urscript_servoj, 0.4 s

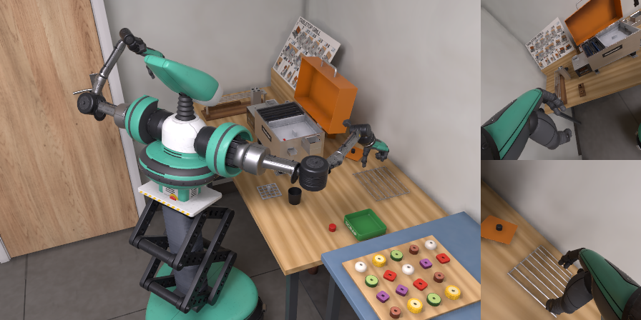R joints 69 85 -58 87 68 -58 34, 541 -570 137, 2 0 -100, 89 -46 2, 73, tips 15 3 125, 23 91 126, 6 91 125, -10 40 66, -21 40 59. L joints 134 100 -67 121 113 -103 11, 305 367 402, 0 0 -100, -94 34 0, 35, tips 15 -22 124, 24 -72 126, 6 -72 125, -10 -41 66, -22 -39 60. Torso joints 205. Base. Camera -1015 -1035 1265, 66 48 -58, 57 -82 -4
servoj([1.2035, 1.4886, -1.0168, 1.5134, 1.1846, -1.0063, 0.5921]) # right
rq_move(62) # right
set_thumb([0.015, 0.003, 0.125]) # right
set_index([0.023, 0.091, 0.126]) # right
set_middle([0.006, 0.091, 0.125]) # right
set_ring([-0.010, 0.040, 0.066]) # right
set_little([-0.021, 0.040, 0.059]) # right
servoj([2.3359, 1.7387, -1.1664, 2.1131, 1.9738, -1.8047, 0.1866]) # left
rq_move(161) # left
set_thumb([0.015, -0.022, 0.124]) # left
set_index([0.024, -0.072, 0.126]) # left
set_middle([0.006, -0.072, 0.125]) # left
set_ring([-0.010, -0.041, 0.066]) # left
set_little([-0.022, -0.039, 0.060]) # left
set_torso([0.205])
set_base([0.000, 0.000, 0.0000])

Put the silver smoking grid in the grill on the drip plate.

servoj([1.2432, 1.2436, -1.0917, 1.1823, 1.0245, -0.9666, 0.6930]) # right
set_thumb([0.015, 0.002, 0.125]) # right
servoj([2.3362, 1.7400, -1.1661, 2.1138, 1.9748, -1.8057, 0.1863]) # left
set_thumb([0.015, -0.021, 0.124]) # left
set_little([-0.021, -0.039, 0.060]) # left
set_base([0.000, 0.000, 0.0003])
